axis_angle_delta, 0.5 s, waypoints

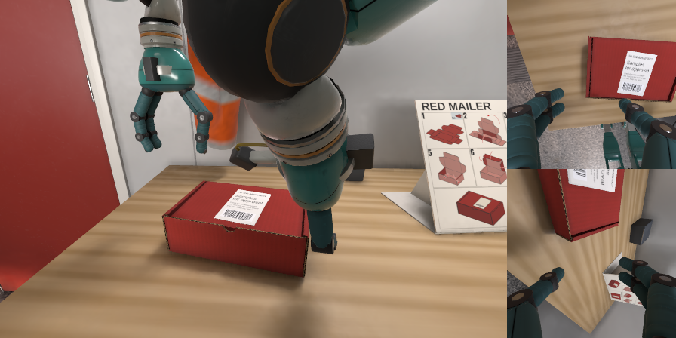R 457 -57 152, 61 -33 -72, 74 -9 67, 80, tips 0 -49 146, 12 48 147, -12 48 146. L 554 193 201, 1 0 -100, -12 -99 0, 79, tips 0 49 145, 12 -48 147, -12 -48 147. Base. Camera 199 11 292, 93 11 -35, 12 -99 0

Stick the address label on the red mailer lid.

done
